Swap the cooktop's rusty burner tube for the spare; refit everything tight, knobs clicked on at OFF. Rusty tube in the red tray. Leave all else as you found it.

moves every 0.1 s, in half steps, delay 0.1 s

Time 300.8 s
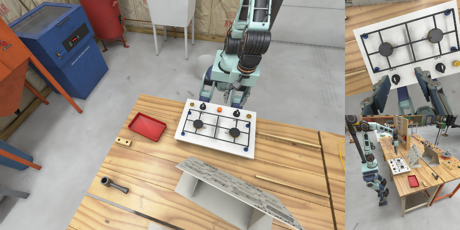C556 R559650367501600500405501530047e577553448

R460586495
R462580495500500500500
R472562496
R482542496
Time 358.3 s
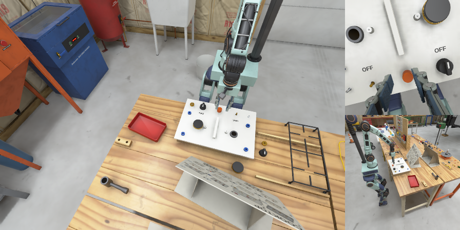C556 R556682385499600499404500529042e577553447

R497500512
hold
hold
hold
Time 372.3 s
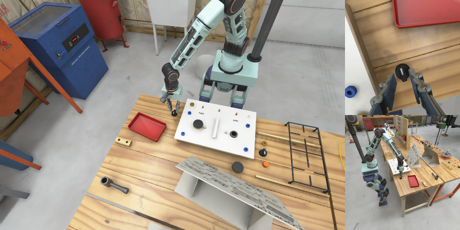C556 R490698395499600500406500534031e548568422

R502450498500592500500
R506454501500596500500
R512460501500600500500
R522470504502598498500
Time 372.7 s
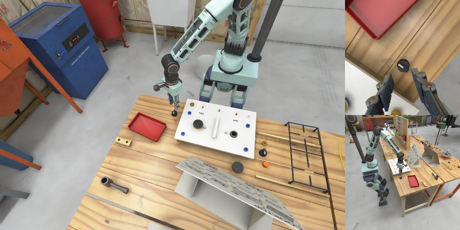C556 R491687395499600500450500587040e555565423

R532478505502598498500e540492497
R540486507500600500500e544490500
R547494508500598500500
R551498508500600500500
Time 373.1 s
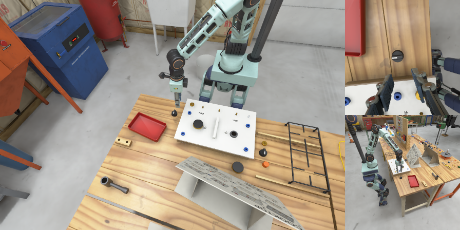C556 R498683396500600500524500597040e564563423

R553502511502598500500
R553502511502598500500
R551500508500598498500
R549500508500592498500e544496506
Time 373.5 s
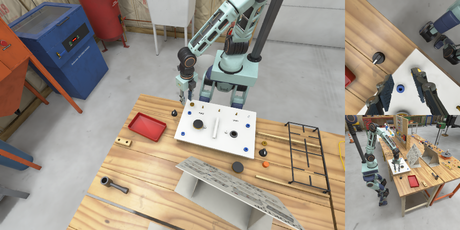C556 R510683398500600500584500555041e574560426

R538500507502570500500
R526500504502548500500
R512500503500526498500
hold
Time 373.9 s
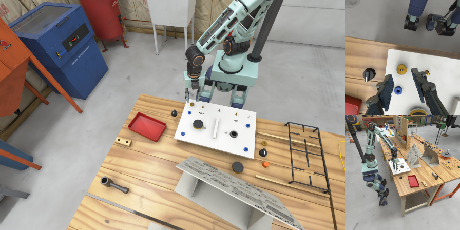C556 R517683400500600500599500510041e582559427

hold
hold
R500516502
R498532502
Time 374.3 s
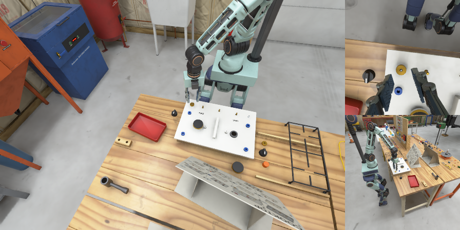C556 R517683400500600500600500509040e582559427

R496540502
R498538502
R500530502
R500518500500500502500
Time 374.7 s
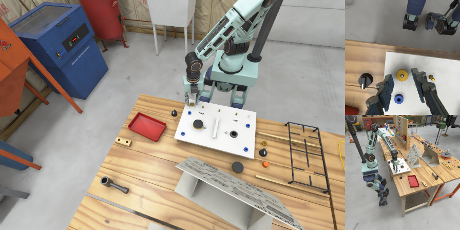C556 R517691400501600500600499509041e579562421

R500508500
hold
hold
R500500500500500500472
hold
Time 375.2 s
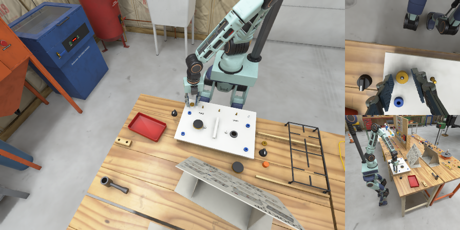C556 R517693400500600500600500510041e578563419

hold
hold
R500500500
hold
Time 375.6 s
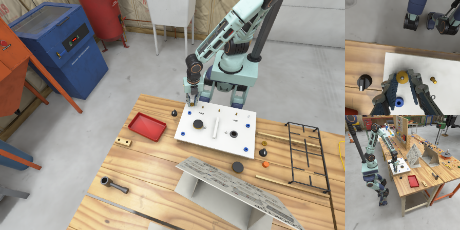C556 R517693400500600500600500510023e578563419

hold
hold
R500500500500452500500
R500500500500406500500
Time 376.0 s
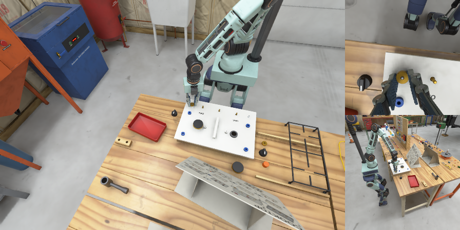C556 R517693400500600500599500514023e578563419

R500500500500390500500
R500500500500390498500
R500500500500390498500
R500500500500392498500
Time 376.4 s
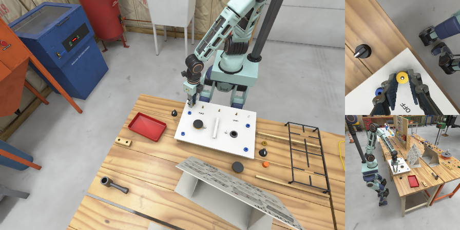C556 R517693400499600500556500583023e573560426

R498500500500390498500
R498500500500388498500
R498500500500392498500
R498500500498390498500
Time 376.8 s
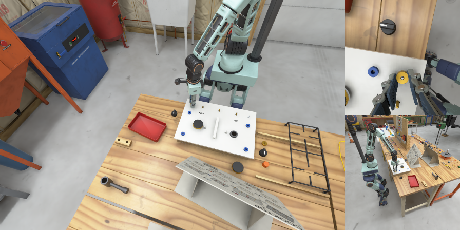C556 R517693400500600500476500597023e569559431

R498500498498392498500
R500500498498390500500
R500500498498390500500
R500500498498388500500
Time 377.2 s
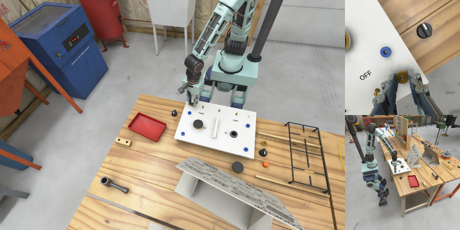C556 R517693401500600500412500547023e565558434

R500500498498390498500
R500500498500390498500
R500500498500390498500
R500500498498390498500
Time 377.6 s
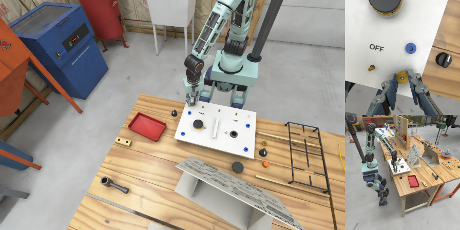C556 R517693400500600500406500466023e563557437

R500500498498390498500
R500500498500390498500
R502500498500388498500
R502500498500390498500
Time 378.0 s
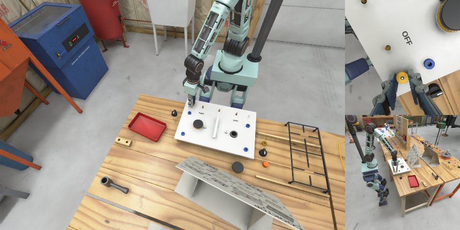C556 R517693400500600500462500407023e561557439

R502500500500390498500
R502500500500396498500e496500504
R502500500500436498500
R502500500500480498515
